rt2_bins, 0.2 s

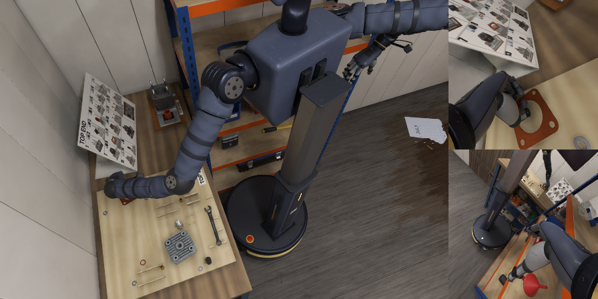R 17 -466 242, 0 0 -100, 13 99 0, 96, tips 15 -12 123, 21 106 124, 4 106 125, -13 107 122, -28 104 102. L 306 619 5, 2 -1 -100, -99 13 -2, 3, tips 18 -33 106, 18 -59 107, 6 -43 68, -9 -40 60, -21 -39 55. Base. Camera -428 561 1135, 46 -30 -83, -59 -81 -4

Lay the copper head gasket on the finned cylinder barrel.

0 128 128 128 128 128 128 0 128 128 128 128 128 128 128 128 128 128 128 128 128 128 128 128 128 137 128 128 128 255 128 128 128 128 128 128 128 128 127 128 128 128 128 128 127 128 128 128
